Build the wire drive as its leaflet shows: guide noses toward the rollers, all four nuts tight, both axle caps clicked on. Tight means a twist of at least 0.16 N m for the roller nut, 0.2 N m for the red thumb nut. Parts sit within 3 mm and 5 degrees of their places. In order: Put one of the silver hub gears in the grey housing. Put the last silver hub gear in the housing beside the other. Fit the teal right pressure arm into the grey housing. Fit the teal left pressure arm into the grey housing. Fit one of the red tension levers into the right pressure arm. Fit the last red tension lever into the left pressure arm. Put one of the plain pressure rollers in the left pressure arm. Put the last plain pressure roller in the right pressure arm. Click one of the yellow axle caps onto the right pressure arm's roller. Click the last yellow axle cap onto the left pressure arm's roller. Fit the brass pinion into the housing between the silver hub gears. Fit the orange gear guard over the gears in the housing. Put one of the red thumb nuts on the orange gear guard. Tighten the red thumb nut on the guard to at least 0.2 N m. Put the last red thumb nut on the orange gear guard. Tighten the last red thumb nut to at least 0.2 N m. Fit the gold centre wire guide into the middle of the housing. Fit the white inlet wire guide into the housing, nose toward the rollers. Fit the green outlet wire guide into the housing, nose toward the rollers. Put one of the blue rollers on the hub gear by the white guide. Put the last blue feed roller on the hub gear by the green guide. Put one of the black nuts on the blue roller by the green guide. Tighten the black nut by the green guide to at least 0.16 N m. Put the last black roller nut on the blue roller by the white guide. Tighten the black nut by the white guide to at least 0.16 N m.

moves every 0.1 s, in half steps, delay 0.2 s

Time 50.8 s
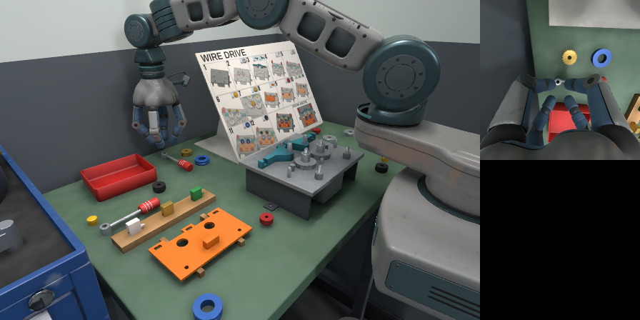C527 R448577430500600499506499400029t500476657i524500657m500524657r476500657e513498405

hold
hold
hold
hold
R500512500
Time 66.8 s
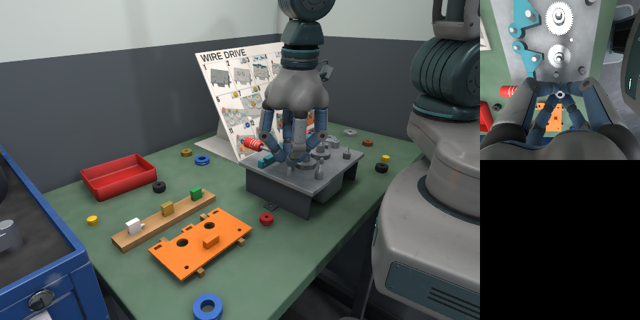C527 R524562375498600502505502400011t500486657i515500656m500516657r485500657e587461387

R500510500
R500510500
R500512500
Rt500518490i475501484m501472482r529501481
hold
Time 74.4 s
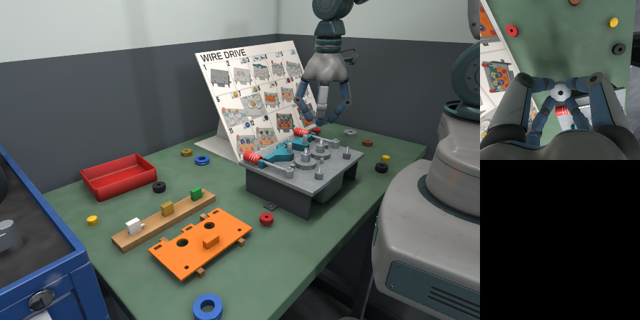C527 R550562433500600501478501402034t500474656i527500657m500527657r475500657e600462394

R437478397
R438496398
R440512401
R451518421
R466516445
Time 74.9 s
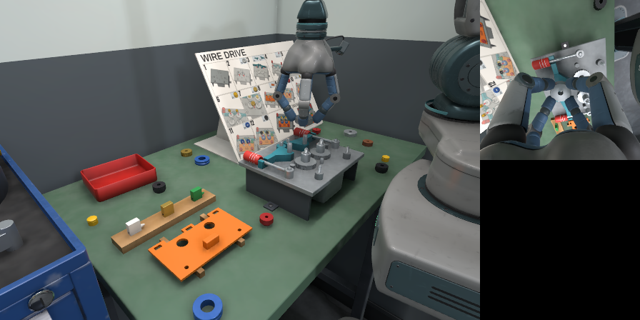C527 R534554407500600501478501402034t500474656i527500657m500527657r475500657e598460390

R481508469e485506494
hold
R500500497
hold
hold
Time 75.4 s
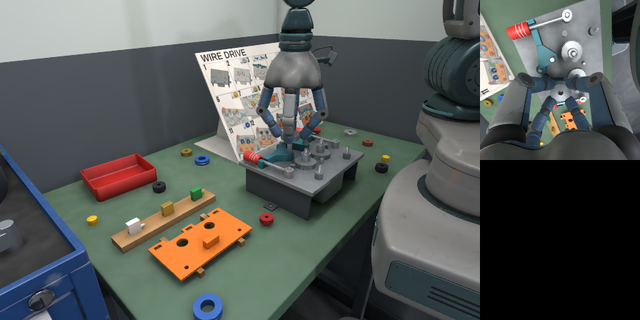C527 R526558394501600500478501402033t500474656i527500657m500527657r475500657e591461389

hold
hold
hold
R500502500
R500506500
R500508500
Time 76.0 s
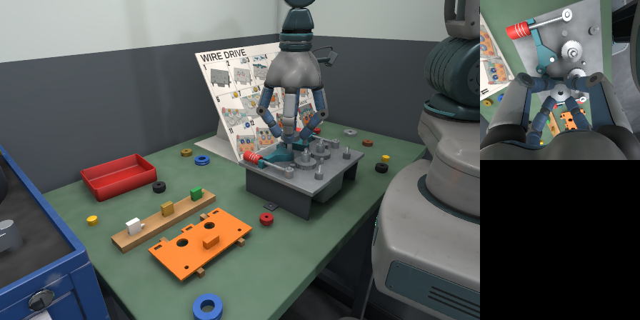C527 R526558394500600500478500402033t500474656i527500657m500527657r475500657e591461389

R500508500
R500510500
R500510500
R500512500
R500510500
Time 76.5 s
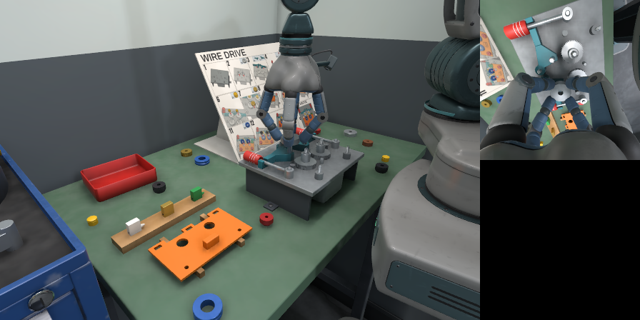C527 R526560394500600500478500402033t500474656i527500657m500527657r475500657e590461389

R500506500
R500502500
hold
Rt500509497m500484493
hold
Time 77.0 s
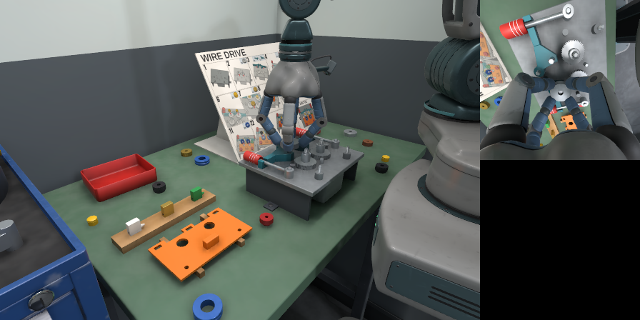C527 R526562394500600500478500402033t500474656i527500657m500527657r475500657e589462389

R500502500
R500510500
R500516500
R500516500
R500512500t500505498i492500497m500492497r507500497
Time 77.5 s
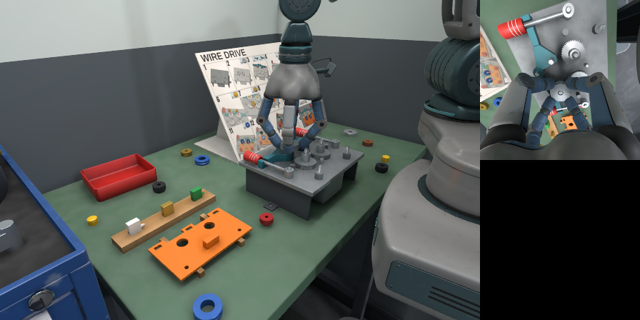C527 R526563394500600500478500402033t500474657i527500657m500527657r475500657e588462389

Rt500501500i499500500m500501500r499500500
R500502500t500498500i502500500m500502500r498500500
Rt500496500i504500500m500504500r496500500
Rt500496500i504500500r496500500
Rt500497500m500503500r497500500
Ri501500500m500501500r497500500
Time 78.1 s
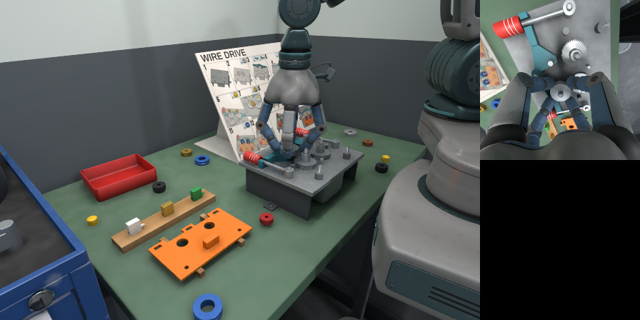C527 R526565394500600500478500402038t500472657i530500657m500529657r473500657e587462389

R500498500
R500486500
R504472505t500497500i502500500m500502500r496500501
R515464521500506500500m500503500
R529462541500514500500t500497500i502500500
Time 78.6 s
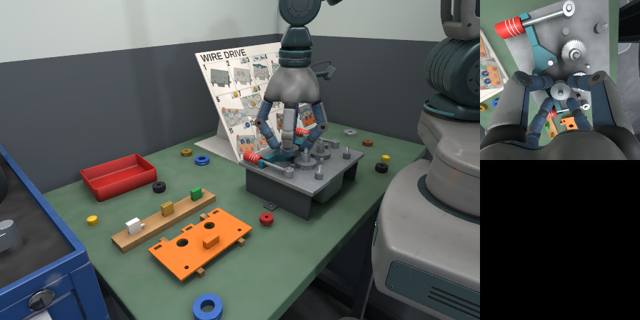C527 R526564394500600500478500402044t500469657i532500657m500531657r469500657e588462389

R547470562500522500500r498500500
R560480578500526500500i501500500m500501500
R568496587500530500500r499500500
R569510588502530499500
R568516590502530499500
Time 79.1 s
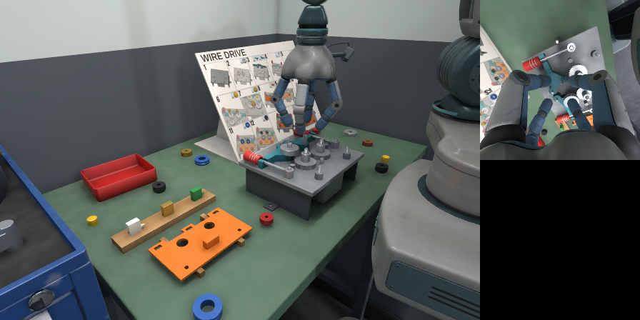C527 R539557411499600500460499408050t500465657i535500657m500534657r465500657e601460389

R568518590502530499500
R569518591500530500500
R569518591500530500500
R568516590502532499500
R569518588502532499500
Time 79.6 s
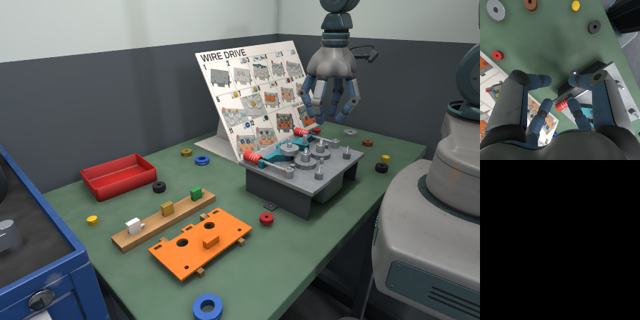C527 R555561432500600499439499421050t500465657i535500657m500535657r465500657e604461391

R568518590502530499500e508516538
R568522590502530499500
R568530587503530500500
R562538583503528500500
R556548576503524500500
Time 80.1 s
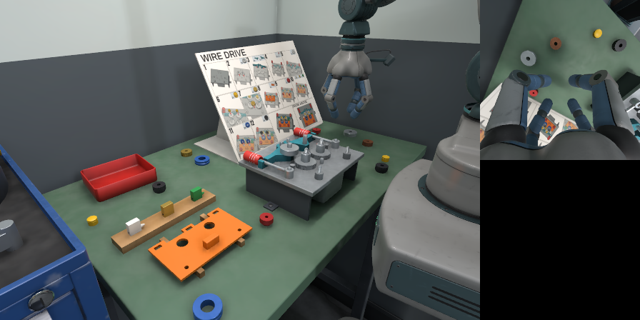C527 R575567457500600499418500443050t500465657i535500657m500535657r465500657e605465403

R548552564502522499500
R532542544502516499500
R516528526
R506514510503504500500
hold
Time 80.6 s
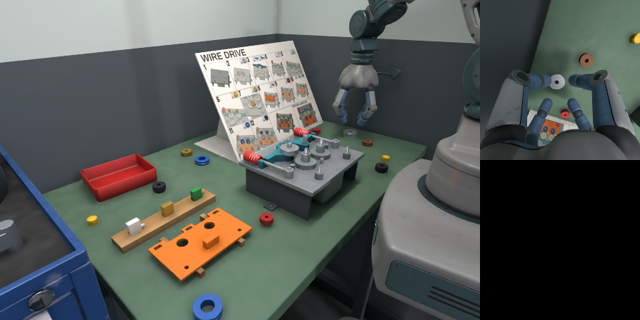C527 R586578471500600499410500457050t500465657i535500657m500535657r465500657e606471416

R500500500
hold
hold
R498512501
R498526501
R498534501
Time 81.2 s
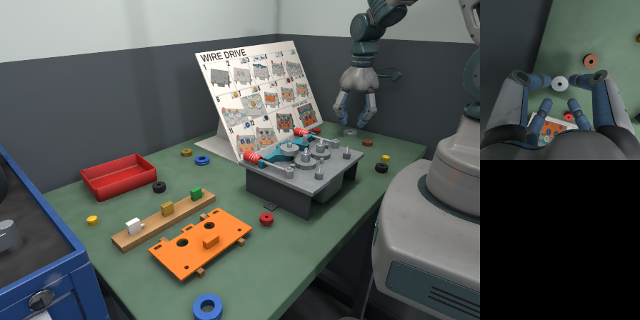C527 R586578472500600500409500458050t500465657i535500657m500535657r465500657e605472416

R500536500
R500530500
R500526500t500504500i495500500m500496500r505500500
hold
Rt500504500i495500500m500496500
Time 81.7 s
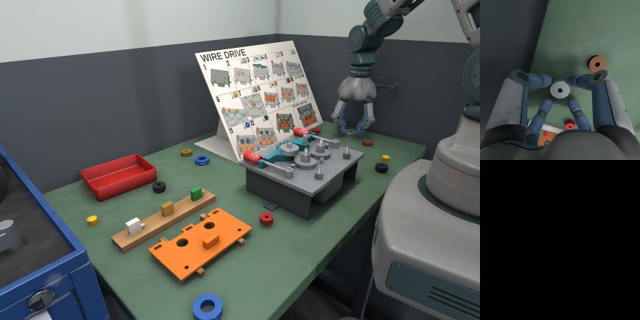C527 R586586472500600500409500458050t500465657i535500657m500535657r465500657e604474420

R500502500t500504500i495500500m500496500r504500500
Rt500504500i495500500m500496500r504500500
Rt500504500i495500500m500496500r504500500
Rt500499500i501500500m500496500r505500500
Rt500502499i496500499m500497499r504500499
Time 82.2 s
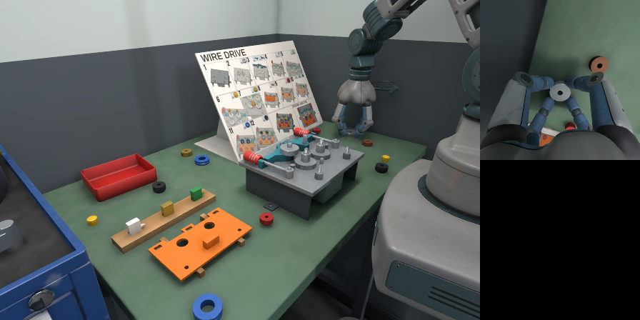C527 R586587472500600500409500458038t500472658i528500658m500528657r472500658e604475421

Rt500507497i489500496m500491496r510500496
Rt500511495i482500492m500485493r515500493
R500496500t500511496i482500492m500484493r516500493
R500480500r515500493
R496466493
R487458482
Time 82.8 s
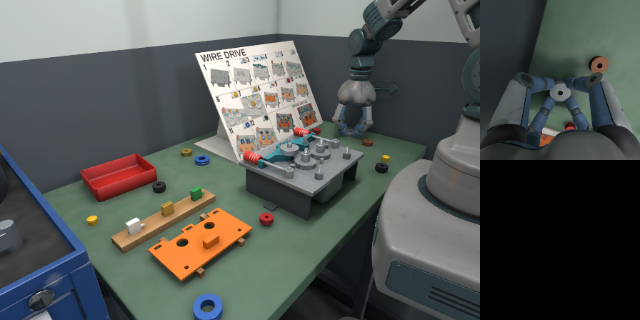C527 R586587472500600500409500458034t500473656i527500657m500527657r474500657e604474420

R472454464500502500500
R455452444
R447450427500504500500
R441450421498504501500e503474438
R440452417497506500500e504476439
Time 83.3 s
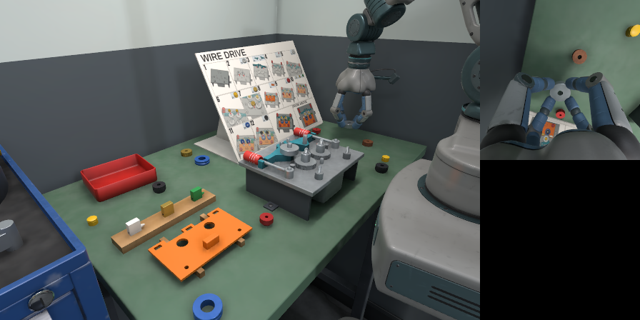C527 R581577465500600501409500459034t500473657i527500657m500527657r474500657e604469411

R438456414e503480445
R434460412499504498500
R434466412498504501500
R434468412498506501500
R432468410
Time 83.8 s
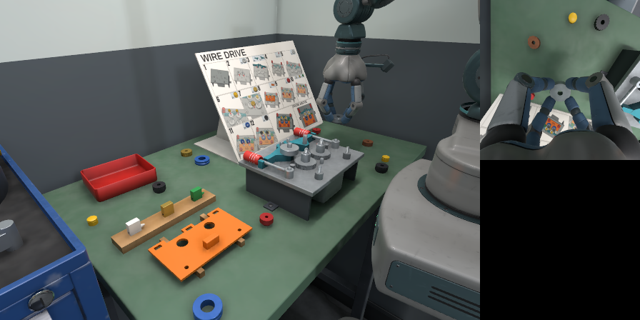C527 R563564441500600501407501463034t500473657i527500657m500527657r474500657e605462394

R432470410497504500500
R434472409497506500500
R437480412
R438492417500504500500
R449502433
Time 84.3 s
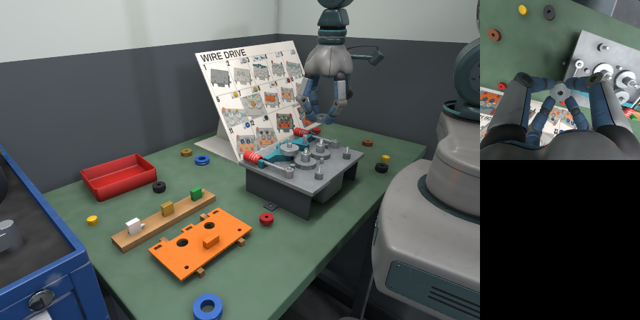C527 R548557421500600501406500467034t500473657i527500657m500527657r474500657e604460389

R464506454497502500500
R482506476
R492504491
hold
R500500500
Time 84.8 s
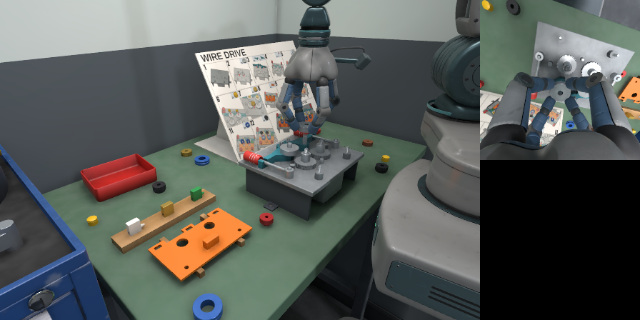C527 R536557406501600500405501470034t500473657i527500657m500527657r474500657e599460389

hold
Rt500509496i484499493m501485493r515499493
R500498500i484499493m501485493r515499493
Ri484499493m501485493r515499493
Rm501485493r515499493
R500500500i484499493m501485493r515499493
R500504500i483499493m502485493r515499493
R502506499i483499493m502485493r515499493
R500508500i484499493m502485493r515499493
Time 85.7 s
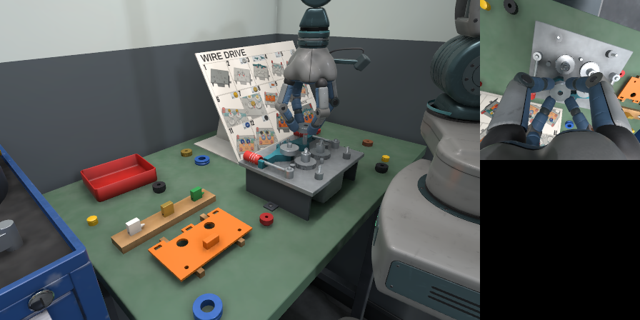C527 R536558405500600500405500469034t500473657i527500657m500526657r474500657e598460389

R500508500i484499493m502485493r515499493
R500508500i484499493m502485493r515499493
R500508500i484499493m502485493r515499493
R500510500i483499493m502485493r515499493
R500512500i483499493m502485494r515499494
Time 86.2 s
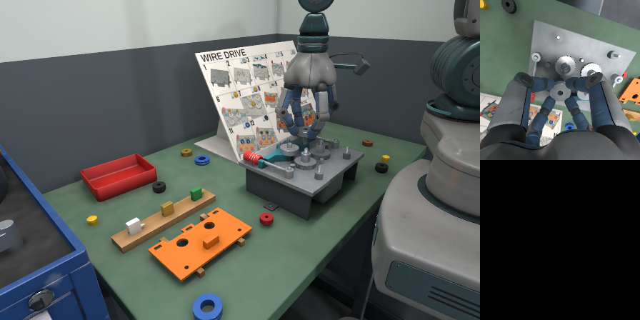C527 R536560405500600500405500469034t500473657i527500657m500526657r474500657e597460390

Ri483499493m502485494r515499494
Ri484499493m502485494r515499493
Ri484499493m502485494r515499493
R500500500i484499493m502485493r515499493
Ri484499493m502485493r515499493
R500504500i484499493m502485493r515499493
R500510500i484499493m502485494r515499493
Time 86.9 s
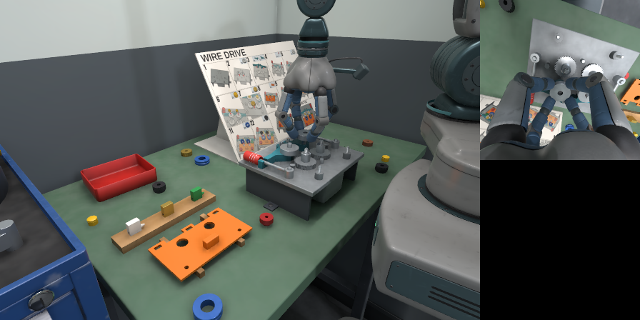C527 R536562405500600500405500469034t500473656i527500657m500527657r474500657e597460390

R500514500i484499493m502485494r515499493
R500516500i484499493m502485493r515499493
R500514500t500505499i492499497m501492497r508499497
Rt500499500i499500500m500499500r499500500
Rt500498500i502500500m500502500r498500500
